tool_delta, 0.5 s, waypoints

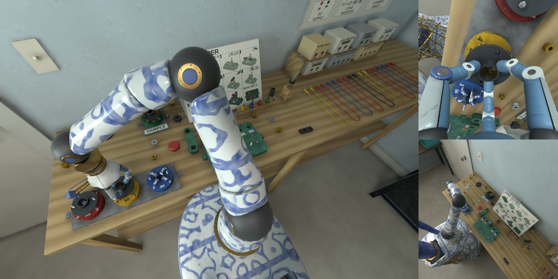R -310 592 220, 1 100 1, -31 -1 95, 29, tips 0 -22 146, 20 12 146, -19 12 147. Base. Head -22 55. Camera 675, 0 82 57, 100 0 0

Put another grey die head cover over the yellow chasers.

R500500504500500500485t500521490i474489486m526484484 B500500500
